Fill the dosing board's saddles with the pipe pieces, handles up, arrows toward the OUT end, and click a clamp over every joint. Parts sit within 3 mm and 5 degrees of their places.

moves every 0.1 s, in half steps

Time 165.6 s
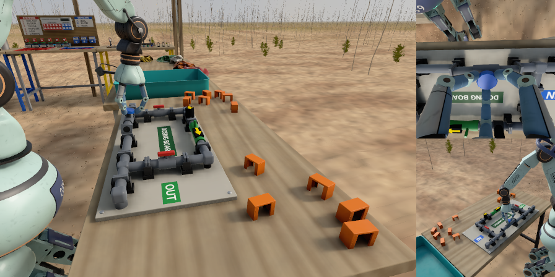C526 R431568446483598495531510595033t500478646i523514646m478514646e406441403

R507508501
R501504506498500493500
R494504508494500485500
R491508505491500482500m527486485
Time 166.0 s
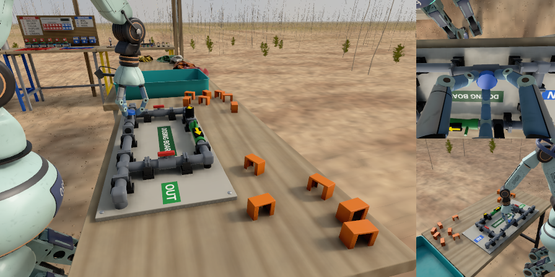C526 R431570446489599493531510595033t500478646i523513646m478513646e406441404

R490512502493500484500
R493516499500500487500
R494518498508500491500
R494518495514500493500
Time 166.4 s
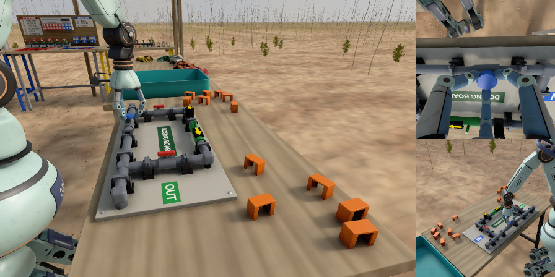C526 R429573446497600494531507595033t500478646i523513646m479514646e404441404

R495514493515500494500
R498506496511500496500
hold
hold
hold
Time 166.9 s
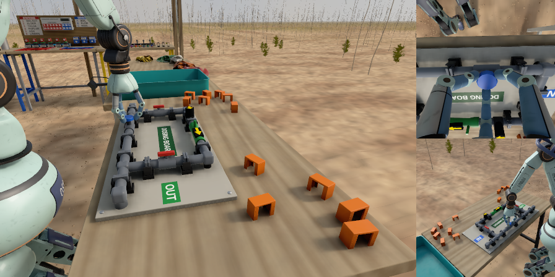C526 R429574445499600500531500595035t500477646i523514647m478514646e403440402

hold
Rt500511496i486493495m514492494
Rt500499500i499500500m501500500
Rt500498500i502501500m498501500
Rt500496500i503502500m497502500
R500500500t500488500i509505500m491505500
R500498500t500487500i509505500m490505500
R500496500t500492500i504502500m494502500
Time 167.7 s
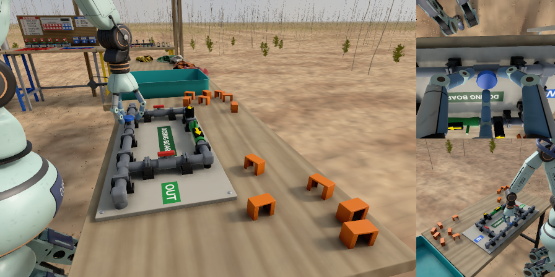C526 R429574445499600500531500595053t500466647i531518647m471518647e403440402

R500492500
R500476500
R504462498
R520456488500494500500
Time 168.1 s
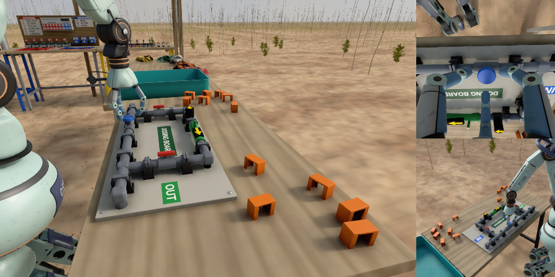C526 R429569445500600500531500595057t500464647i531518647m468518647e401438398

R543458479500488500500
R571462468500480500500
R591468459498474499500
R601478454498472499500
